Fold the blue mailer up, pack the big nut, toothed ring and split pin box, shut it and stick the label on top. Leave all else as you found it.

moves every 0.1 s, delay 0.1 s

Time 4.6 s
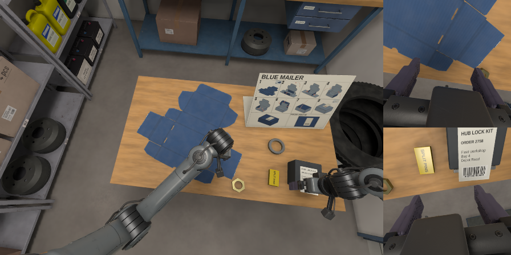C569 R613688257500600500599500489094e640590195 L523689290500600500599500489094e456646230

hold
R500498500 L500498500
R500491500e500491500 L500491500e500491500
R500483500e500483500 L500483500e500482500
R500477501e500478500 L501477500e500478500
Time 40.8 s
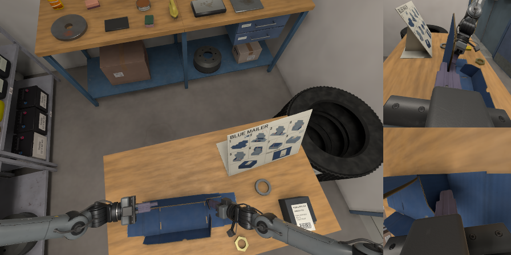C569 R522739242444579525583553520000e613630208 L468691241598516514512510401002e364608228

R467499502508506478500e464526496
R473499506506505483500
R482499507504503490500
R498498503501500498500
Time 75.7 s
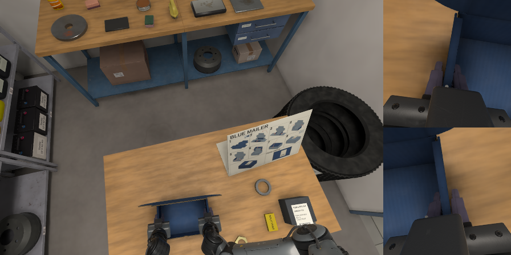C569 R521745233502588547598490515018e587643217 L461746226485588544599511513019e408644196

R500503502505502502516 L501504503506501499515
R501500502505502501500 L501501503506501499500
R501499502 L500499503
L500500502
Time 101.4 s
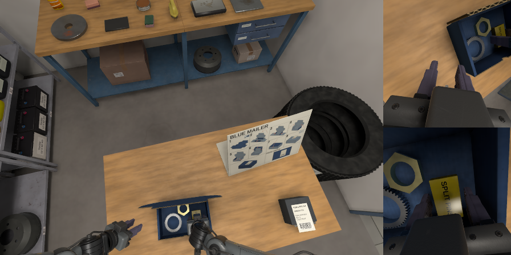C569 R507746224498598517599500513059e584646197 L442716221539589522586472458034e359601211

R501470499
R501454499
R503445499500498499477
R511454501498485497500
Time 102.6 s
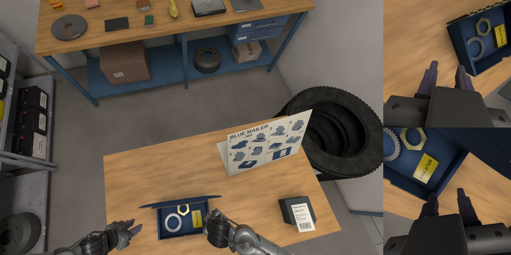C569 R522714228499600509561494579036e603637188 L442716221540589522586472458034e359601211

hold
B499500500
B494497500
B486493501
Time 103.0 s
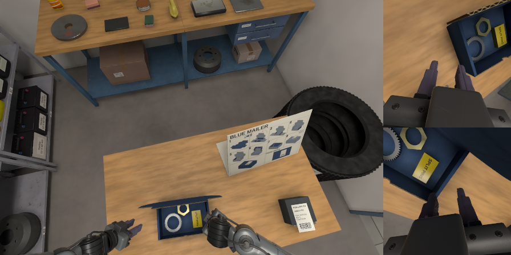C569 R522714228499600509561493579036e603637188 L442716221539589522586472458034e359601210

B476488502
B466484502
B458480502
B452477502
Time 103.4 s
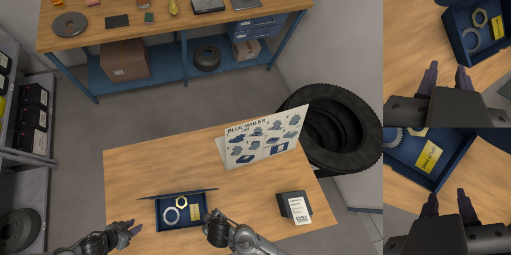C569 R522714228499600509561494579036e603637185 L442716221539589522586472458034e360601208

B447475503
B443473503
B441472503
B441472503
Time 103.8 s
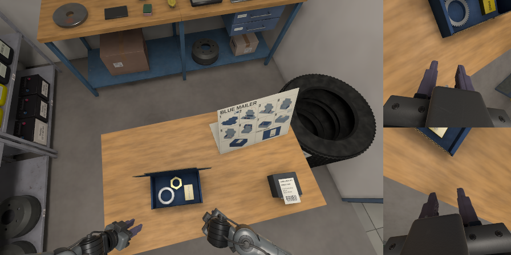C569 R522714228499600509561494579036e604637185 L442716221539589522586472458034e360601208

B443473503
B447475503
B452477502
B459480502
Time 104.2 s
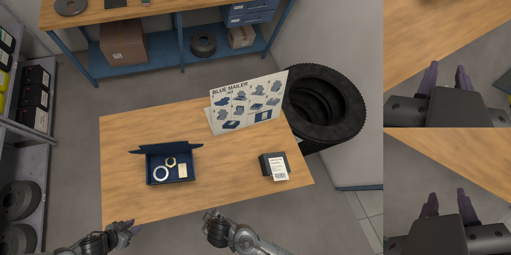C569 R522714228499600509561494579036e604637186 L442716221539589522586472458034e360601209

B467484502
B476489501
B485493501
hold
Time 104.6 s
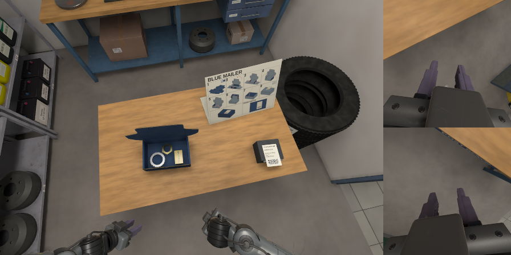C569 R522714228499600509561494579036e603637188 L442716221539589522586472458034e359601211

hold
hold
hold
hold
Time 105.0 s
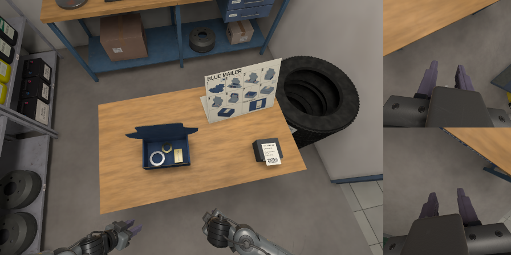C569 R522714228499600509561493579036e603637188 L442716221539589522586472458034e359601211

hold
hold
hold
Re501500509
Re502501515
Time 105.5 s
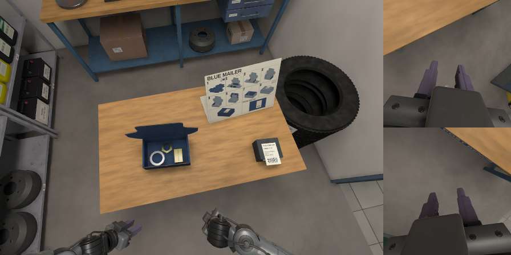C569 R522714228499600509561494579036e603637190 L442716221539589522586472458034e359601211

Re501501516
Re499501515
Re499501516
Re498501517
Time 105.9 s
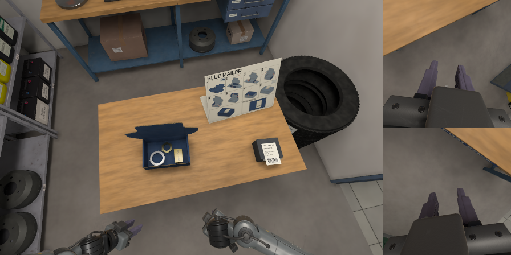C569 R522714228499600509561493579036e603637196 L442716221539589522586472458034e359601211

Re498501519
Re497501521
Re497500523
Re497498526
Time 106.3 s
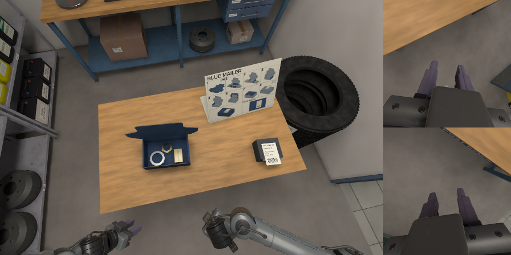C569 R522714228499600509561493579036e603637205 L442716221539589522586472458034e359601211

Re497497528
Re496496530
Re495494532
R499500500e494492534
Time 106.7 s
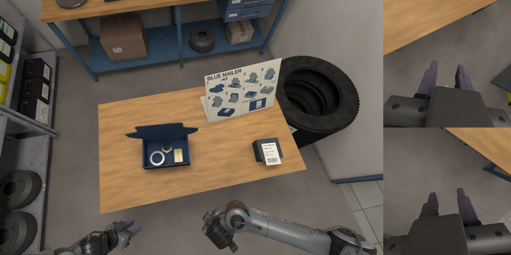C569 R522714228499600509561493579036e602636217 L442716221539589522586472458034e359601211

Re493490536
Re491489537
Re489487537
R499499506500499500500e489487533 L499498506500502501503
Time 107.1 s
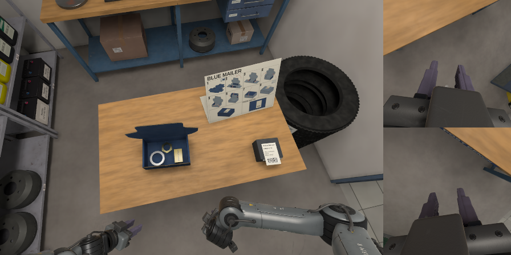C569 R522714228499600509561493579036e597630237 L442716221539589522586472458034e359601211

R497496520500496500500e492489525 L497495519501506503500
R495491537500492500500e493487525 L494491537502511505500
R491487553500488500500e491480532 L492486552502516507500
R489485564500486500500e490475534 L489483562502519508500
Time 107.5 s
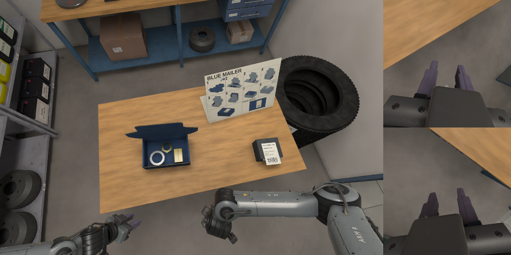C569 R520711239498600509554493584036e594623250 L440713232537591519582478447037e357597218

R489483567500485500500e491475530 L489483565502520509500
R490483565500485500500e491477527 L489483565502520510500
R489484565501485501500e489477525 L490483565502520509500
R489484566501485501500 L489483565502520509500
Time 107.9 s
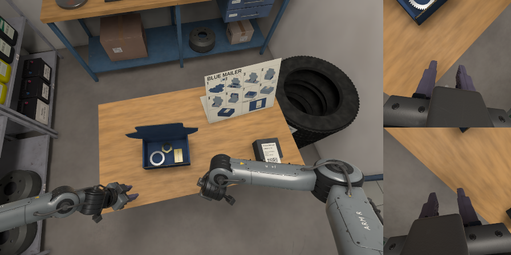C569 R515704268496600509534493594036e589612262 L436705261529595513565491424037e358595229

R489483566501485500500 L489483564503521509500
R490484566501486500500 L489483564503521510500
R489484566501486501500 L489483564502520510500
R490484566501485500500 L490483565502520510500
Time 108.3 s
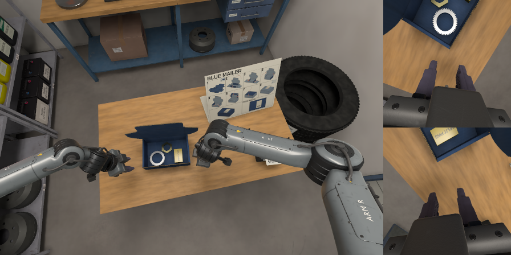C569 R511697298493599509512492599036e581603271 L431698290519598510539502408037e365601243

R489483565501485500500e466476519 L489483565502520510500
R490490555501488501500e467482514 L491489554502517508500
R494502536501493500500e474496505 L496502534502511505500
R498510514500496500500 L498511513501505503500
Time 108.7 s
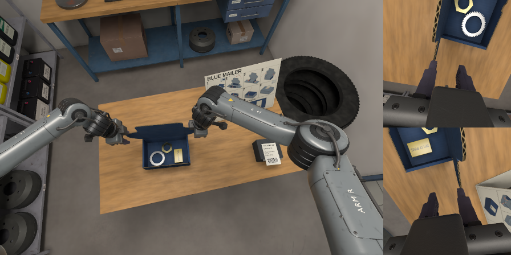C569 R506692322491599508494491599036e569597277 L427692314510599509514508401037e373603255

R499508503 L500508503
hold
hold
hold
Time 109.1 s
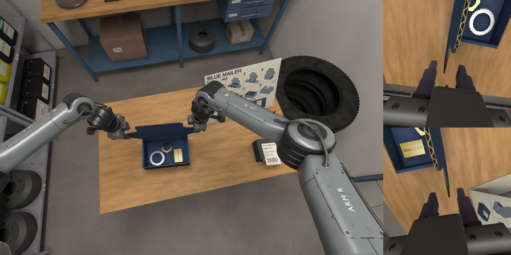C569 R506694326490599508490491599036e565597277 L427694318508599510509509401037e376605257

R498510502 L499510502
R496519504500500500464 L498519505500500500463
R496523503 L499523503
R497521503 L501521502
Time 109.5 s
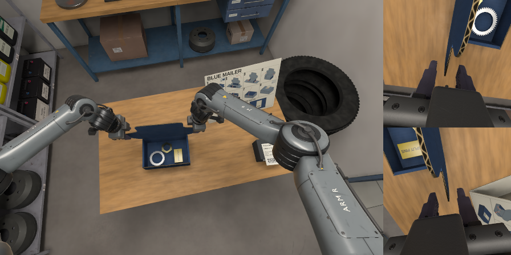C569 R505698327490599507490492599036e561599276 L426698319508599510509509401037e377606258

R499513501 L501513501
R500504500
hold
hold
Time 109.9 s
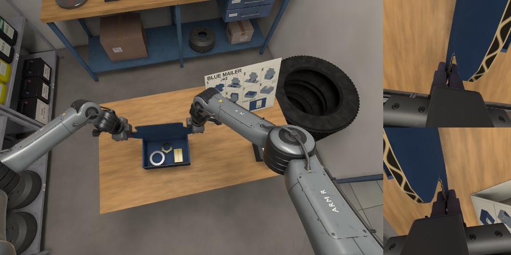C569 R504704327490599507490492599006e557602275 L427704319508599510509509401007e379609258

hold
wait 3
R499500501 L500499501
hold
L500498501
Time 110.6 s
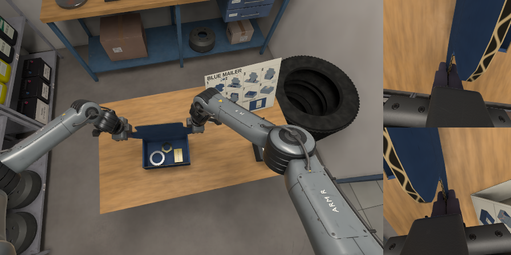C569 R504704327490599507490492599006e557602275 L427704319508599510510509401006e379609258

hold
hold
R499500497500508500500 L501499498500492499500
R499500494500516501500 L502499495500483498500
R498501489500525502500 L504500490500475498500
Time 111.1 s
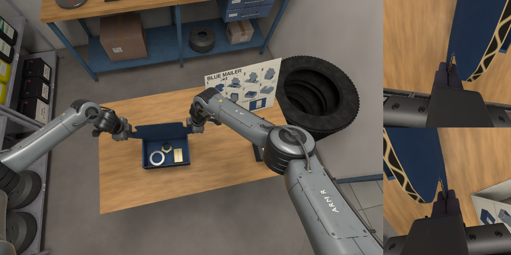C569 R504704327490599508495491600006e558602275 L427704319508599510514509401006e379609258

R496501487500533503500 L506500488500468497500e495503490
R494501486499536504500 L509501488501464496500
R492501487499536504500 L511500489501463496500
R490501488500536504500 L513500490500464496500
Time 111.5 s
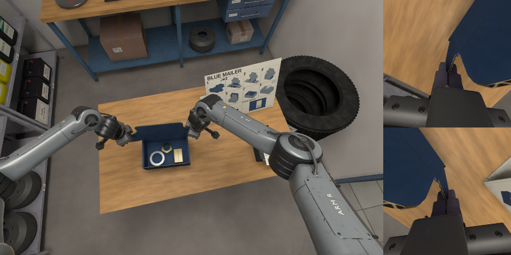C569 R503705321492599513545492589006e564610271 L428705314505599514562508422006e377612252

R488501489500536504500 L514500492500464496500
R487501490500536504500e493512492 L516500493501464496500
R486501492500536504500 L516500495502464496500
R485501494500536504500 L517500497502464496500
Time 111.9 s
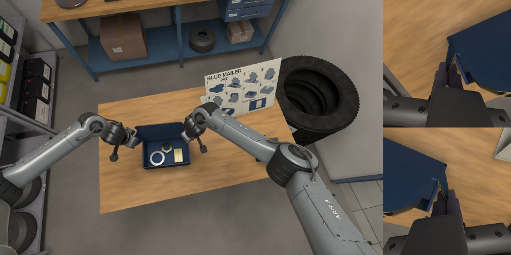C569 R500705317494599516582495558006e564614268 L433705311502599517591505460006e379615250

R485501494501534504500 L516501497502466496500
R488504492506527504500 L514503494507473496500
R493507489511518504500 L510507490512482498500
R497510487514510504500 L507509488514491499500e485498479
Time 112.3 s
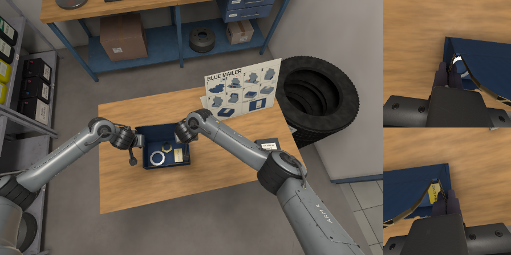C569 R494706315498598522599499512006e560621263 L439706309498597522600500508006e382621246

R499510489515504503500 L505510488514497500500e483492483
R500510489514501502500 L503510489514500501500e485490489
R500511490514499501500 L502511489514500501500e490490497
R501511491513499501500 L501512490513501501500e496494502
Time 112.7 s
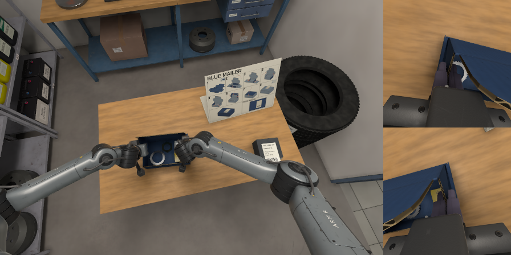C569 R494710309496589545600502503006e571624258 L441710304495589545599498516006e375618239

R501511491513499501500 L501512490513501502500
R501512491514499500500 L501513490514501502500
R502514491515498500500 L500515491515502503500
R502513492515498500500 L499514492515502503500
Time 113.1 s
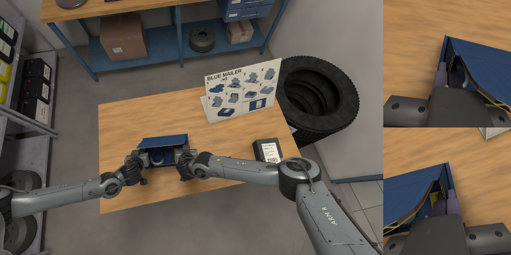C569 R494715305495577564600502505006e570621262 L441715300493577563599497514006e379621241

R502511494513498500500 L500512493513502503500
R501508496510498501500 L500509494510502503500
R500504498505499500500
hold
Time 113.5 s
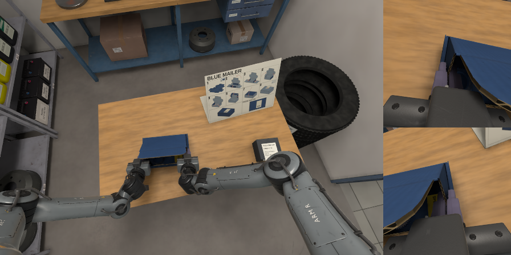C569 R495719303493565576600501509006e563620264 L440719298493565576599498511006e385627240

L500501499500500500500
hold
hold
R499500500500500500518
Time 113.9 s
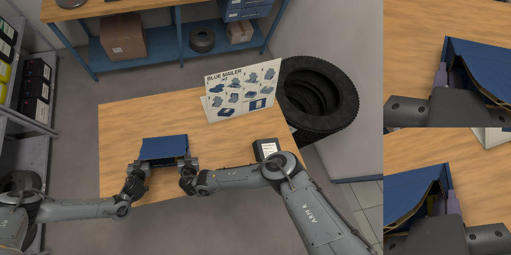C569 R495720303493564576600501509006e562620263 L440719298492564576599499511006e385628240

hold
hold
hold
hold
hold
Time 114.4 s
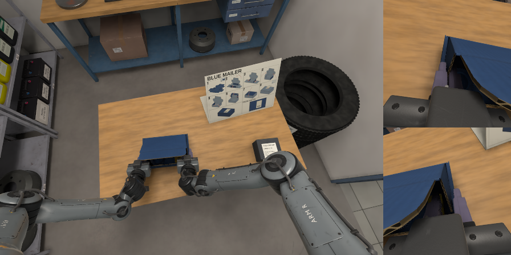C569 R494720303493564576600501509024e562620263 L440719298492564576599499511006e385628240

R501497496
R503489486500499499500e505491507
R504482479500499499536
R505481479500498499500
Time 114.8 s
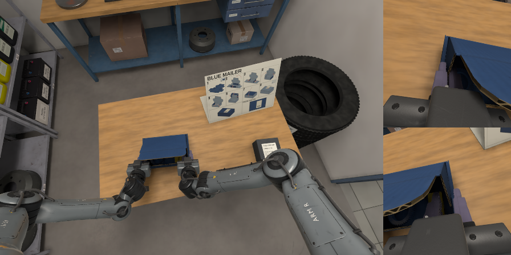C569 R495715298492564576600500510024e564617266 L440719298492564576599499511006e385628240

R511478482498494495500
R527468487495482487500
R534459491492472481540e552451518
R521456500491471480533e555464504
